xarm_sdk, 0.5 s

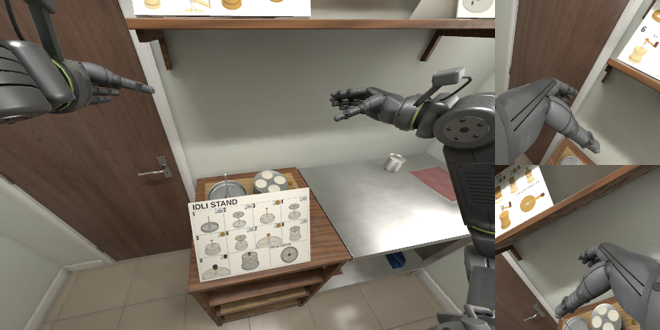R 481 -279 1465, 43 84 -32, 90 -40 15, 81, tips 13 -10 103, 18 89 104, 3 90 105, -11 90 102, -24 88 86. L 497 148 1523, 73 -56 -39, -62 -78 -3, 81, tips 13 10 103, 18 -89 104, 3 -89 105, -11 -90 102, -24 -88 86. Base. Head -9 40. Camera 137 -14 1606, 76 -12 -64, -16 -99 0
right.set_servo_cartesian([480.8, -279.3, 1464.5, 154.6, -69.1, 90.0])
right.set_gripper_position(850)
right.move_thumb(12.5, -10.3, 103.3)
right.move_index(17.8, 89.0, 104.3)
right.move_middle(3.3, 89.6, 105.3)
right.move_ring(-10.6, 89.9, 102.2)
right.move_little(-23.6, 87.8, 85.8)
left.set_servo_cartesian([497.2, 147.7, 1522.7, -175.2, -66.7, -43.1])
left.set_gripper_position(850)
left.move_thumb(12.6, 10.3, 103.3)
left.move_index(17.8, -89.0, 104.3)
left.move_middle(3.3, -89.5, 105.3)
left.move_ring(-10.6, -90.1, 102.1)
left.move_little(-23.7, -87.9, 85.7)
base.move(0.0, 0.0, 0.0)
head.move(-9.2, 39.9)

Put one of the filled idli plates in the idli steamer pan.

right.set_servo_cartesian([480.3, -277.7, 1465.3, 154.5, -69.0, 90.2])
left.set_servo_cartesian([497.0, 149.2, 1523.0, -175.4, -66.8, -42.9])
base.move(-5.6, -52.0, 7.9)
